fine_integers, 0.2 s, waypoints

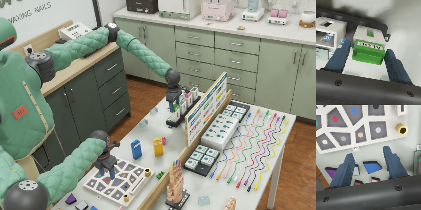R 513 -21 149, 0 0 -100, 98 -21 0, 50. L 654 598 118, 0 0 -100, -23 -97 0, 60. Base. Camera 1163 -902 1246, -31 76 -57, 94 32 -9
51335,-2150,14857,24440,19700,-55,5042,65367,59832,11787,31193,-3576,-45,5983,0,0,0

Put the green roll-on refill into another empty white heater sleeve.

51346,-2150,14874,24437,19717,-59,5042,65404,59852,11652,31188,-3577,-17,6646,-1,-14,-1
